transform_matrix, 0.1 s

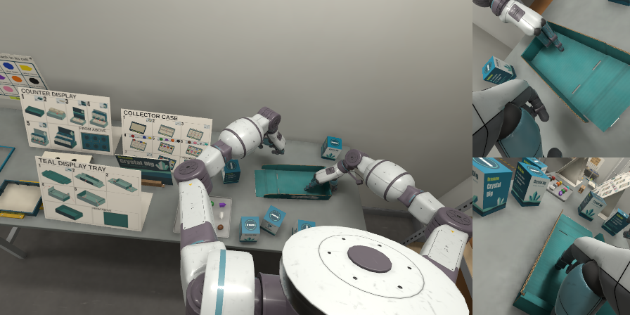R 665 -273 24, -3 -9 -100, -5 100 -8, 83, tips 21 -13 152, 22 129 153, 9 54 94. L 809 16 110, 23 31 -92, 7 94 33, 32, tips 24 -22 136, 24 -94 138, 8 -54 93. Base. Camera -90 224 1269, 58 -4 -81, 6 -99 9
right matrix: -0.998 -0.050 -0.027 0.665 -0.047 0.995 -0.086 -0.273 0.031 -0.084 -0.996 0.024; gripper: 0.083; thumb: 0.021 -0.013 0.152; index: 0.022 0.129 0.153; middle: 0.009 0.054 0.094
left matrix: -0.969 0.073 0.234 0.809 0.146 0.940 0.310 0.016 -0.197 0.334 -0.922 0.110; gripper: 0.032; thumb: 0.024 -0.022 0.136; index: 0.024 -0.094 0.138; middle: 0.008 -0.054 0.093
base: 0.000 0.000 0.000

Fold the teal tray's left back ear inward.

right matrix: -0.998 -0.050 -0.026 0.662 -0.047 0.994 -0.095 -0.268 0.031 -0.093 -0.995 0.013; gripper: 0.084; thumb: 0.022 -0.014 0.151; index: 0.021 0.129 0.153; middle: 0.009 0.054 0.093
left matrix: -0.970 0.073 0.233 0.809 0.146 0.940 0.310 0.015 -0.197 0.335 -0.922 0.109; thumb: 0.024 -0.021 0.136
